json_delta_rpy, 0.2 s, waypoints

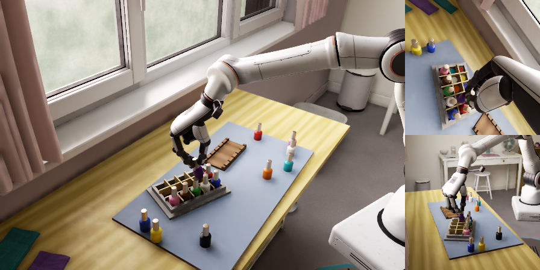R 531 430 117, -16 -16 -97, 69 69 -23, 4, tips 21 52 176, 33 77 178, 9 79 177, -14 61 80, -31 59 72. Camera -210 923 782, 69 -48 -54, -55 -83 3

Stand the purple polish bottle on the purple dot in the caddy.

{"arm": {"position": {"x": 0.5, "y": -0.5, "z": -0.6}, "rotation": {"roll": 0.2, "pitch": -0.2, "yaw": 0.0}, "grip": 0.00, "thumb": {"thumb_x": 1.2, "thumb_y": 12.5, "thumb_z": -3.8}, "index": {"index_x": -1.6, "index_y": -6.3, "index_z": -2.1}, "middle": {"middle_x": -0.2, "middle_y": -5.8, "middle_z": -2.8}, "ring": {"ring_x": -0.2, "ring_y": 0.4, "ring_z": -0.3}, "little": {"little_x": 0.9, "little_y": -0.7, "little_z": 0.2}}}
